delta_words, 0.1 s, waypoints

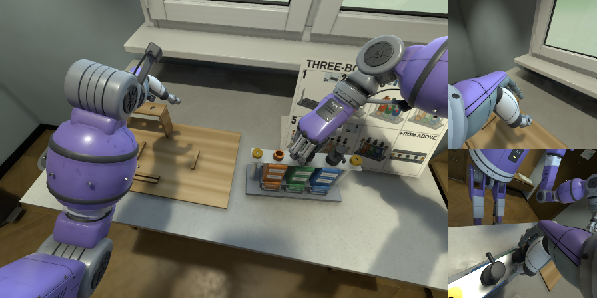R 201 405 279, -1 100 -1, -86 -1 -50, 37, tips 15 21 124, 24 73 125, 6 73 125, -10 40 66. L -133 326 397, 47 78 42, 67 0 -74, 27, tips 15 -18 124, 15 -76 126, 7 -44 74, -10 -40 66. Base. Head 3 54. Camera 570, 0 81 58, 100 0 0

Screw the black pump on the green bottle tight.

R right 0 tipaway 0 close 11t499506500i500494500m500493500r500500500 L right 1 up 1 tipaway 0 close 1t499499500m500500500r500500499 B500500500 E500499
